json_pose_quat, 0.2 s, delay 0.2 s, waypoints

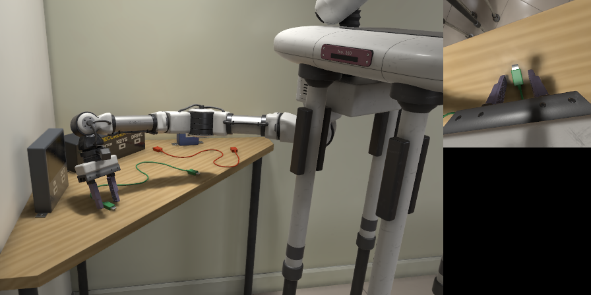R 442 581 20, -35 -12 -93, -35 94 0, 46. Base. Camera -597 885 559, 79 -52 -33, -53 -84 4
{"arm": {"position": [0.442, 0.581, 0.020], "rotation": [0.187, 0.173, -0.967, 0.031], "gripper": 0.046}, "base": [0.000, 0.000, 0.000]}

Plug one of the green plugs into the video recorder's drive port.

{"arm": {"position": [0.439, 0.580, 0.014], "rotation": [0.184, 0.173, -0.967, 0.028], "gripper": 0.006}}
